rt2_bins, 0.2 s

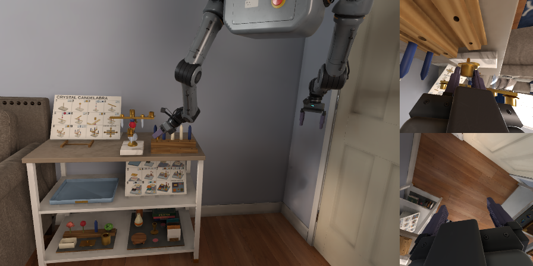R 533 -34 948, 0 0 -100, 0 -100 0, 94. L 26 644 840, -26 72 -65, -94 -34 0, 30. Base. Camera -938 -452 1225, 75 61 -24, 64 -77 5

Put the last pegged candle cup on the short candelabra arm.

0 128 128 128 128 128 128 0 128 128 166 128 128 128 209 128 128 128
